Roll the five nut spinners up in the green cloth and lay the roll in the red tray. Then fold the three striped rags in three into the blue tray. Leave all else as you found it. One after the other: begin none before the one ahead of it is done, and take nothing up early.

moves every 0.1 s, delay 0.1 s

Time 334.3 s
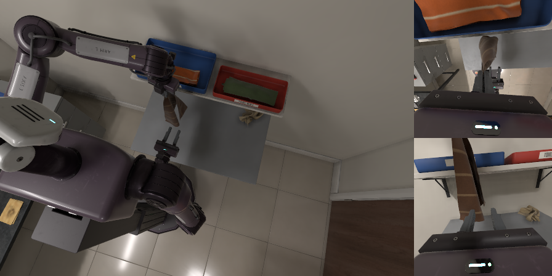C574 R462765343535499594594500465036e486725239 L458714364490599499590509457002e394622356

hold
hold
hold
hold
hold
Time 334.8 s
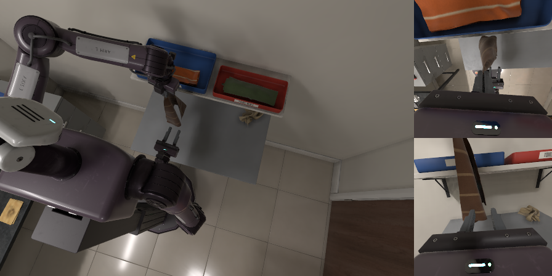C574 R462765343535500594594500465036e486725239 L458714364489599499590509457002e394622356

hold
hold
hold
hold
hold
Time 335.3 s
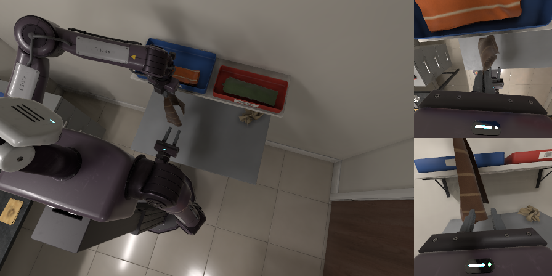C574 R462765343535500594594500465036e486725239 L458714364490599499590509457002e394622356

hold
hold
hold
hold
hold
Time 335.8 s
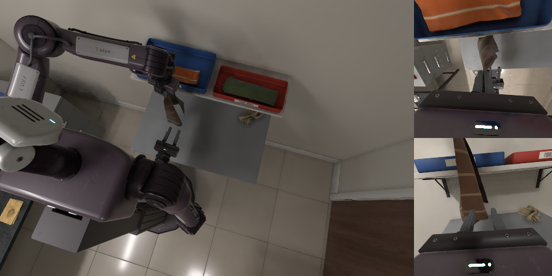C574 R462765343535500594594500465036e486725239 L458714364490599499590509457002e394622356

hold
hold
hold
hold
hold
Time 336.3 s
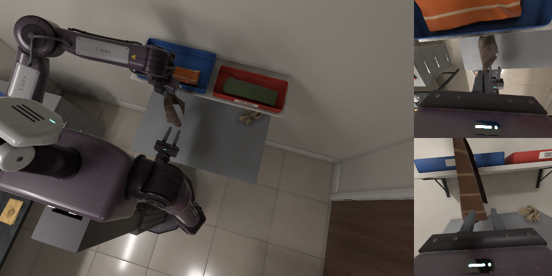C574 R462765343535500594594500465036e486725239 L458714364489599499590509457002e394622356

hold
hold
hold
hold
hold
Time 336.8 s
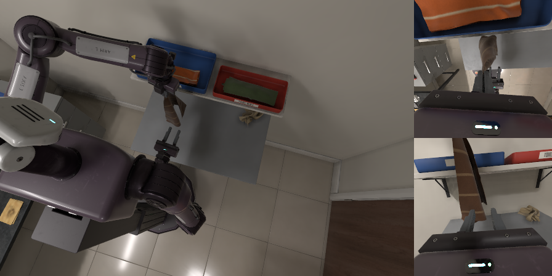C574 R462765343535500594594500466036e486725239 L458714364490599499590509457002e394622356

hold
hold
hold
hold
hold
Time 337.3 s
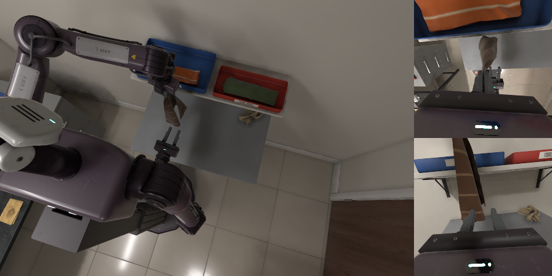C574 R462765343535500594594500465036e486725239 L458714364489599499590509457002e394622356

hold
hold
hold
hold
hold
hold
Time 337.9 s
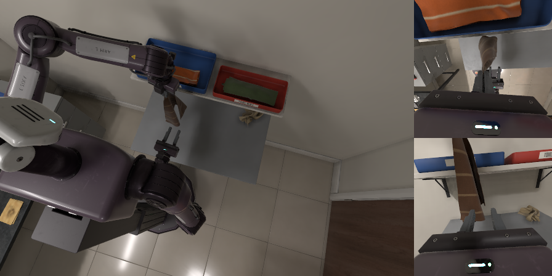C574 R462765343535500594594500465036e486725239 L458714364490599499590509457002e394622356

hold
hold
hold
hold
hold
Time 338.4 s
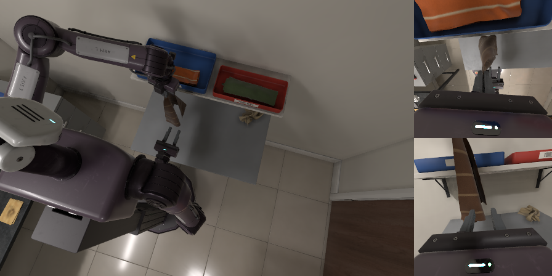C574 R462765343535499594594500465036e486725239 L458714364490599499590509457002e394622356

hold
hold
hold
hold
hold
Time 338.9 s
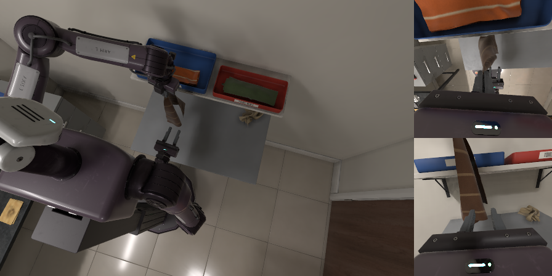C574 R462765343535500594594500465036e486725239 L458714364490599499590509457002e394622356

hold
hold
hold
hold
hold
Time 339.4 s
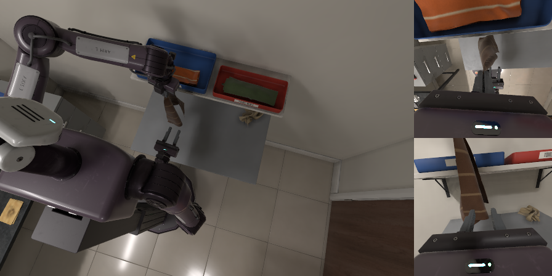C574 R462765343535500594594500465036e486725239 L458714364490599499590509457002e394622356

hold
hold
hold
hold
hold
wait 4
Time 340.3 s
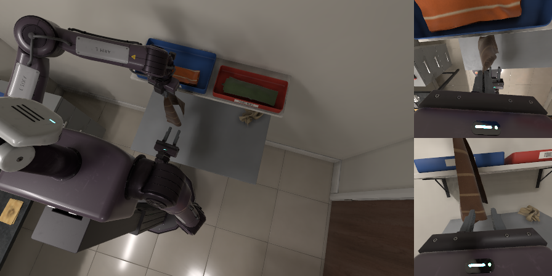C574 R462765343535500594594500465036e486725239 L458714364489599499590509457002e394622356

hold
hold
hold
hold
hold
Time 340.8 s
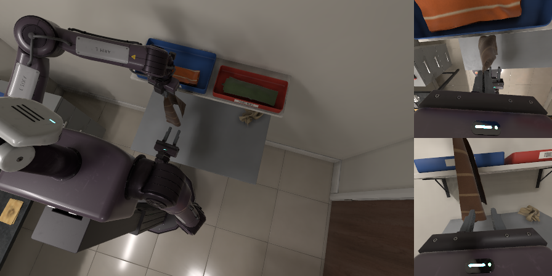C574 R462765343535500594594500465036e486725239 L458714364490599499590509457002e394622356

hold
hold
hold
hold
hold
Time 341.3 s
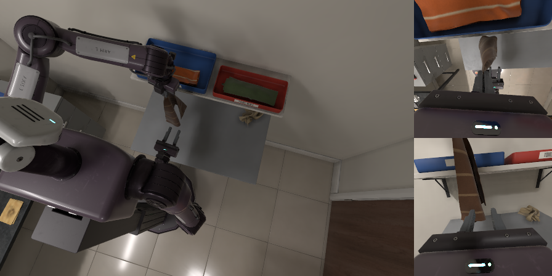C574 R462765343535500594594500465036e486725239 L458714364490599499590509457002e394622356

hold
hold
R503499502500495498500e511496496
R507499504499490496500
R510499504499487495500e533488497
